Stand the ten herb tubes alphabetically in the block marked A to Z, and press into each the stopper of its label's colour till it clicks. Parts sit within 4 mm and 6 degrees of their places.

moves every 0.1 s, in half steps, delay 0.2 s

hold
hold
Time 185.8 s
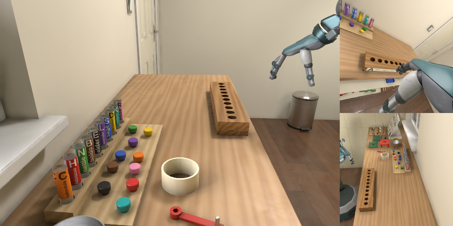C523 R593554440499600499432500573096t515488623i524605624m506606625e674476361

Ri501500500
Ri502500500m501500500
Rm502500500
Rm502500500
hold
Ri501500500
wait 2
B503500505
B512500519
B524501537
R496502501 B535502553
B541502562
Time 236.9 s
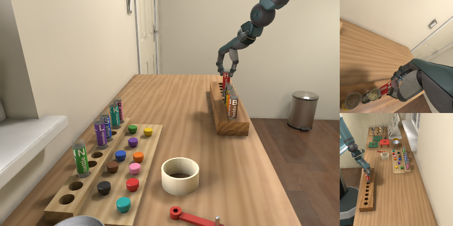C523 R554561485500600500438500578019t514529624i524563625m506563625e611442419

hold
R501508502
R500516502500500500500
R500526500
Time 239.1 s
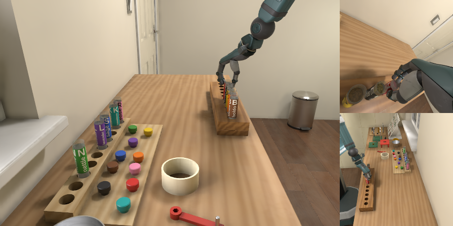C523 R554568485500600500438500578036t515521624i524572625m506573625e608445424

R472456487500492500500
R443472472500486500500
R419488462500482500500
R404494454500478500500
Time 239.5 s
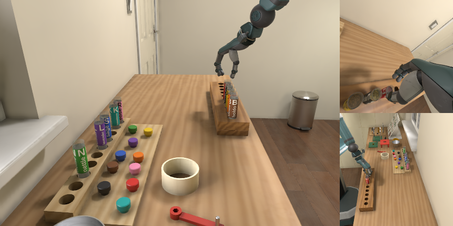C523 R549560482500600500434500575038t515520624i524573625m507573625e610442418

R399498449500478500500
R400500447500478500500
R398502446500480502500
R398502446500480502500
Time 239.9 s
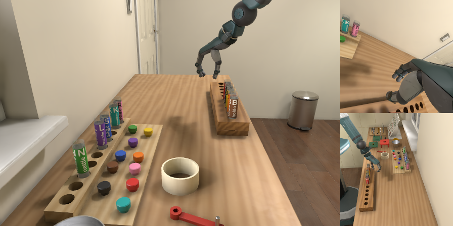C523 R529559473501600500423500563038t515520624i524573625m507574625e602445417

R398502446500480502500
R400502447500482500500
R400502447500482502500
R399502449500484502500
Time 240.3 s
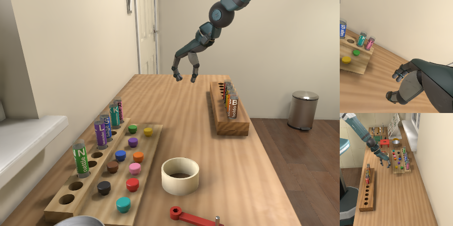C523 R508559462501600500414501552038t515520624i524573625m507574625e592450415

R399504449500484502500
R401504449500484502500
R402504447500484502500
R402504447500486502500
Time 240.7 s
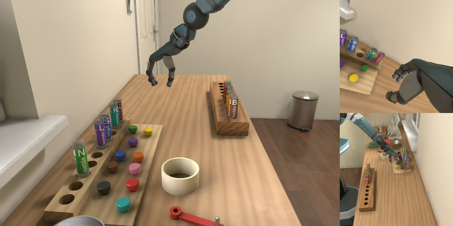C523 R487560451501600500409501541038t515520624i524573625m507574625e581458413

R401504449500486502500
R405506452500488502500
R416508457500490502500
R431508463500492502500
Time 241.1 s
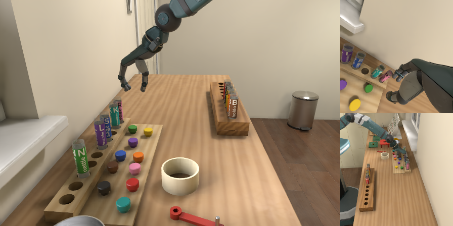C523 R466561441501600500405501532038t515520624i524573625m507574625e570469410

R453510474500494502500
R471510483
R487506493500498502500
hold
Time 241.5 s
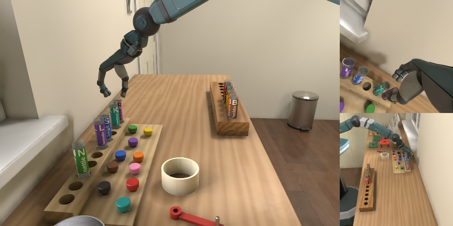C523 R455563435501600500404501527038t515520624i524573625m507574625e563479409

R500500500
hold
R500502500500500500500
R500514502
R498530501t500504500i500496500m500495500
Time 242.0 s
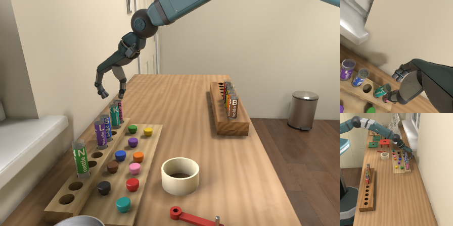C523 R455564435500600500404500527038t515520624i524573625m507574625e563479408

R498540501
R500542500t500504500i500496500m500495500
R502532500t500503500i500496500m500495500
R502520500t500503500i500496500m500495500
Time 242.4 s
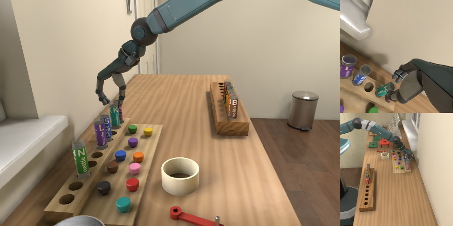C523 R454572435500600500404500527029t515524624i524569625m507568625e561483409

Rt500503500i500496500m500495500
R500502500t500503500i500496500m500495500
Rt500501500i500496500m499500500
Rt500499500i500496500m500501500
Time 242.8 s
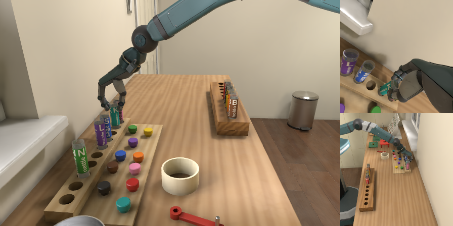C523 R454574435500600500404500527022t515526624i524565625m507563625e561484409

R500498500t500501500i499500500m500499500
R500486500t501509498i499497499m500495498
R500472500t502516496i499495498m500492497
R500452500t501512497m500494498
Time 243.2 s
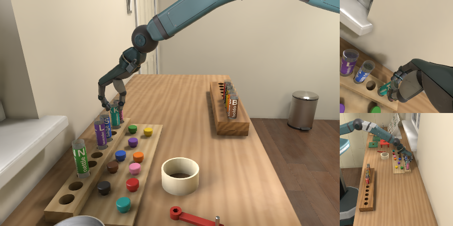C523 R454572435500600500404500527021t515527624i524563625m506562625e561484409

R506442501t501513497i499494498m500493498
R532446514500502500500
R563464528500506500500t501514496m499493497
R585478541500510500500
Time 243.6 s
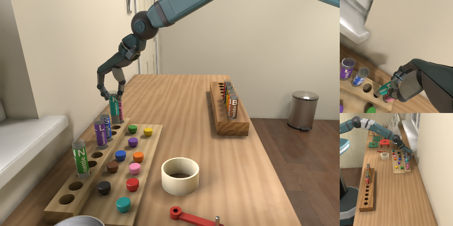C523 R457562436500600500404500528020t515528624i524563625m507562625e564476409

R594486552500514500500t501516496i499493498m499492497
R599492559499516498500t501518495i499492498
R600496562499516498500m500491496
R597498565500516498500i499491497
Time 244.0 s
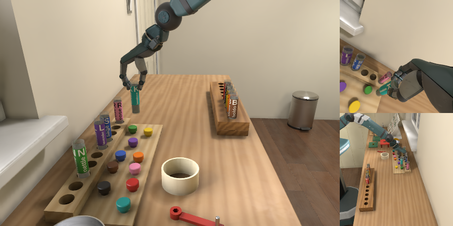C523 R476559446499600500407500537019t515528624i524563625m506562625e576462411

R597498567500516498500
R596498569500518498500
R596498569500518500500
R596498569500520500500
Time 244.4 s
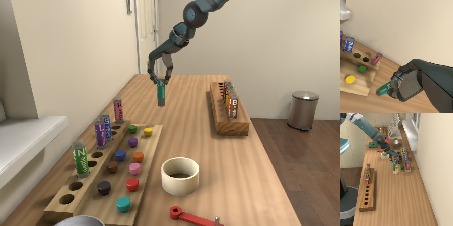C523 R496558459500600500412500548019t515528624i524562625m507562625e586454415

R596500569500520498500
R598500569500520498500
R598500569500522498500
R599500567500522498500
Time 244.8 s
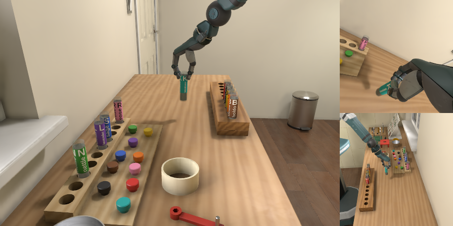C523 R516558473500600500420500560019t515528624i524562625m507562625e596449418

R599502565500522498500
R601504566500522498500
R602504562500524500500
R592504553500522500500
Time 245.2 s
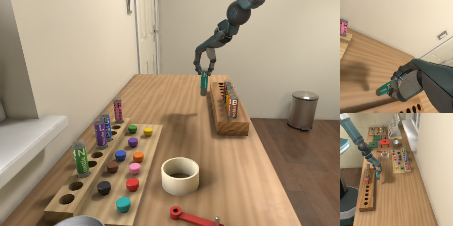C523 R539559488500600500433500574019t515528624i524562625m507562625e604446422

R578506542500516498500
R559510529500512498500
R539510518
R520506509500504500500
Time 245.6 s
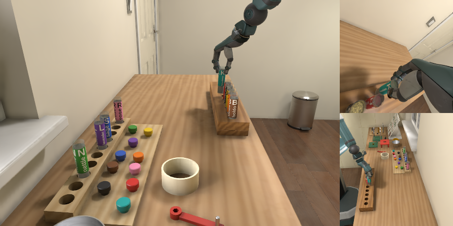C523 R553560496500600500442500581019t515528624i524562625m507562625e610445424

hold
hold
hold
R503508503
R503516505
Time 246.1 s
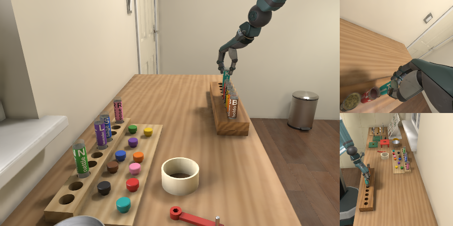C523 R555561496500600500443500582019t515528624i524562625m507562625e610445425

R501526502500500500500
R500532500
R500534498
R498532500
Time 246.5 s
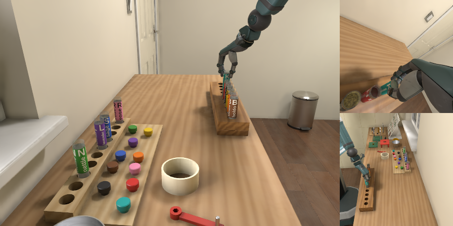C523 R555566497500600500443500582019t515528624i524562625m507562625e609447428

R498522500
R500510500
hold
hold
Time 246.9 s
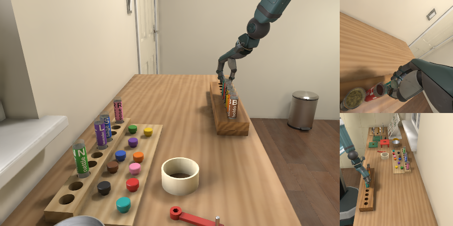C523 R555571497500600500443500582019t515528624i524562625m507562625e607449430

hold
R500502500t501514496i498494498m499493497
Rt500505499i499498499m500498499
Rt500499500i500501500m500501500
R500498500t500497500i501503500m500503500
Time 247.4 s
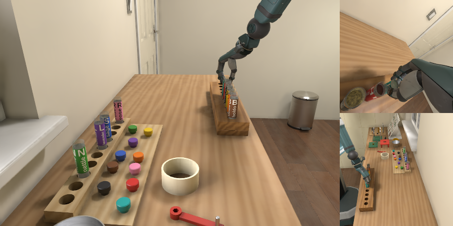C523 R555571497500600500443500582020t515528624i524563625m506562625e607449430

R500488500t500495500i501505500m500505500
R500474500t500492500i500509500m500511500
R500458500t500495500m500508500
R495450495500498500500t500498500
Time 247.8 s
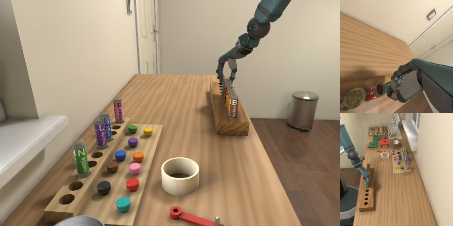C523 R555568497500600500443500582031t515522624i525569625m506569625e608448429

R475458477500492500500
R449472455500486500500
R429486437500480500500
R419494429500478500500
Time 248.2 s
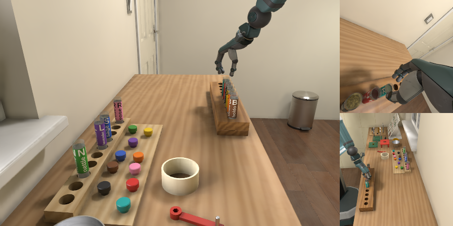C523 R552560494500600500439500580038t515520624i524573625m506573625e609444423

R415498426498476500500i499500500
R412500423498476500500
R410500420500476502500
R412502421500478502500
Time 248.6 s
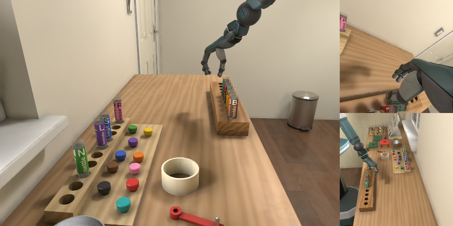C523 R533559477501600500426500567038t515520624i524573625m506573625e603445418

R412502421500478502500
R412502421500478500500
R410500420500478500500
R413502419500478500500
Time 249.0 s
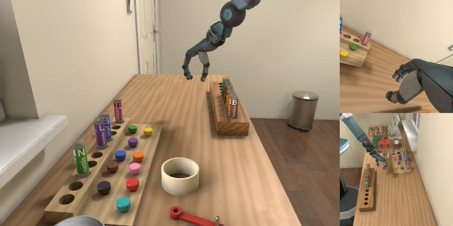C523 R517559463500600500417500555038t515520624i523573625m506573625e596447414

R415502419500480502500
R412504421500480502500
R412502421500482500500
R414502421500482500500
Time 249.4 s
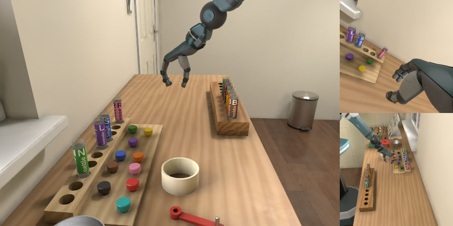C523 R499559447500600500409500541038t515520624i523573625m506573625e587451409

R416502422500482502500
R415504419500482502500
R414504421500484502500
R414504421500484502500
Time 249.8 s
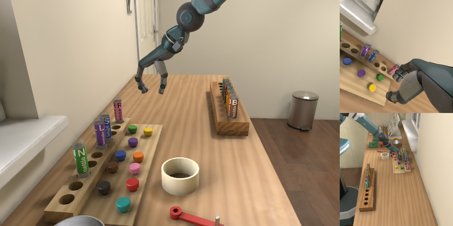C523 R481560431501600500404500528038t515520624i523573625m506573625e578458405

R416506424500486500500
R420506425500486500500
R428506433500488502500
R440508444500490502500
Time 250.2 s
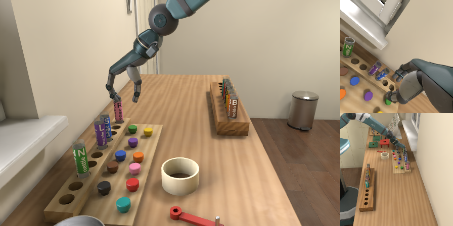C523 R463561415501600500401501517038t515520624i523573625m506573625e568468399

R458510461500494502500
R475510475500496502500
R489506487
hold
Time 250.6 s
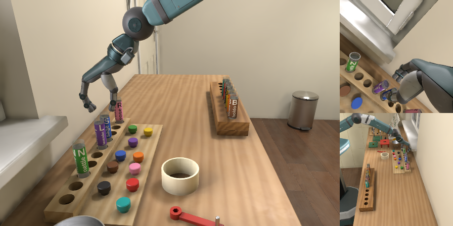C523 R452563404501600500401501511038t515520624i523573625m506573625e562477396

hold
hold
R500514500
R500528500t500505500i500496500m500495500
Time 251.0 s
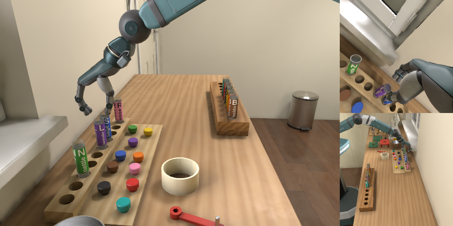C523 R451564403500600500401500510038t515520624i523573625m506573625e562477396

R500540500
R500540500i500496500m500495500
R500532500t500504500i500496500m500495500
R500520500t500504500i500496500m500495500
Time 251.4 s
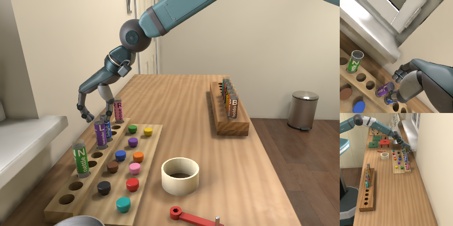C523 R451572403500600500401500510028t515525624i523569625m506568625e560481396

Rt500504500i500496500m500495500
R500502500t500504500i500496500m500495500
Rt500499500i500499500m500501500
Rt501507498i500498499m500497498
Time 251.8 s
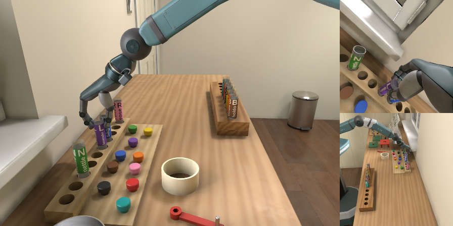C523 R451574403500600500401500510022t515527625i524565625m506563626e559482396

R500498500t501515496i499495499m500494497
R500486500t502520494i499492498m499491497
R500470500m499491497
R502452500i499490497m500490496
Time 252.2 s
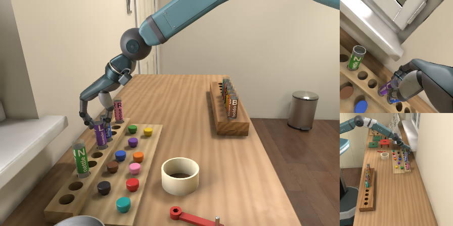C523 R451573403500600500401500510019t516530624i524565625m506563625e559481396

R505442503
R525444508500502500500
R552456517500504500500
R576472535500506500500
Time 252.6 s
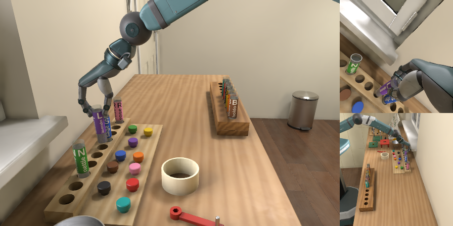C523 R455561404500600500401500511019t516530624i524565625m507563625e563474396

R588486552500510498500
R586496568500514498500
R581498580500516498500
R578500587500518498500
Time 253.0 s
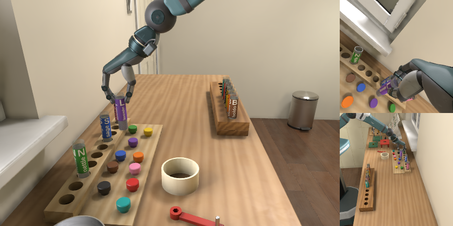C523 R470558414499600500402499518019t516530624i524565625m507563625e574460399

R575500590500518498500
R572500592500520498500
R572500594500520498500
R572500594500520498500
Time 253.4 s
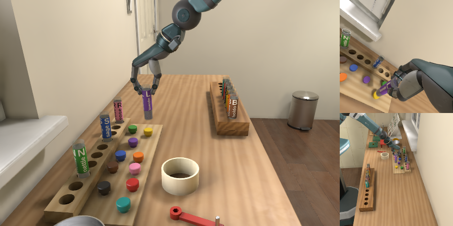C523 R486558432500600500405500531019t516530624i524565625m507563625e583453405

R571500596500520500500
R572500594500522500500
R572498594500522500500
R572500594500520498500
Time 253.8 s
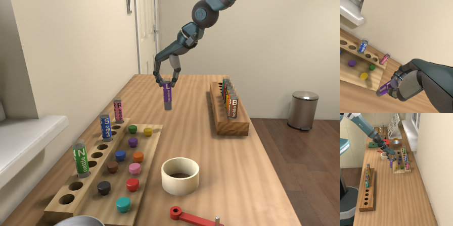C523 R502558454499600500412500547019t516530624i524565625m507563625e590450411

R574500594500520498500
R574500594500522500500
R574500592500522500500
R574500594500522500500
